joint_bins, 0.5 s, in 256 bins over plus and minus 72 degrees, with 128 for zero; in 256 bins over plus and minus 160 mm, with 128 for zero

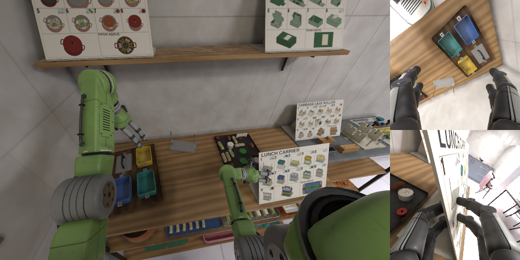R joints 16 -25 60 51 82 94 -56, 410 -529 1008, -7 -94 -34, -90 -9 43, 0, tips 18 -4 145, 18 9 145, -18 9 145, -18 -4 145. L joints -10 38 65 24 108 161 -13, 640 99 1265, 17 -3 -98, 65 75 9, 126, tips 18 74 147, 18 -74 147, -18 -74 147, -18 74 147. Torso joints 829. Base. Camera 114 -27 1686, 72 -25 -65, -32 -95 0

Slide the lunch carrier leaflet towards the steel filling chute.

149 136 123 125 139 103 130 1 128 128 128 128 128 128 128 128 128 128 128 128 128 128 128 128 128 128 128 255 128 128 128 128 128 128 128 128 128 128 128 128 128 128 128 128
